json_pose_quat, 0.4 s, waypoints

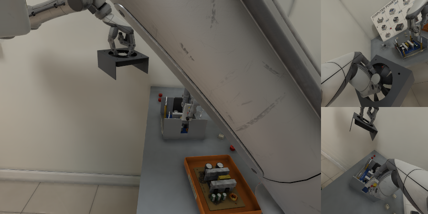R 483 -192 119, -5 7 -100, 68 73 2, 13, tips 16 35 134, 26 64 135, 7 64 135, -11 47 60. L 530 163 208, 0 0 -100, -83 56 1, 22, tips 14 -24 134, 16 -75 135, 7 -49 67, -11 -47 60. Base. Camera -1 -447 438, 69 52 -50, 63 -77 7
{"right": {"position": [0.483, -0.192, 0.119], "rotation": [0.036, -0.368, -0.929, -0.023], "gripper": 0.013, "thumb": [0.016, 0.035, 0.134], "index": [0.026, 0.064, 0.135], "middle": [0.007, 0.064, 0.135], "ring": [-0.011, 0.047, 0.060]}, "left": {"position": [0.530, 0.163, 0.208], "rotation": [0.001, 0.467, -0.884, -0.002], "gripper": 0.022, "thumb": [0.014, -0.024, 0.134], "index": [0.016, -0.075, 0.135], "middle": [0.007, -0.049, 0.067], "ring": [-0.011, -0.047, 0.060]}, "base": [0.000, 0.000, 0.000]}

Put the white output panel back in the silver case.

{"right": {"position": [0.481, -0.189, 0.117], "rotation": [0.010, -0.400, -0.916, -0.016], "gripper": 0.000, "thumb": [0.014, 0.054, 0.127], "index": [0.023, 0.053, 0.131], "middle": [0.006, 0.057, 0.132]}, "left": {"position": [0.530, 0.163, 0.209], "gripper": 0.007, "thumb": [0.005, -0.053, 0.124], "index": [0.020, -0.048, 0.125], "middle": [0.007, -0.048, 0.068]}}
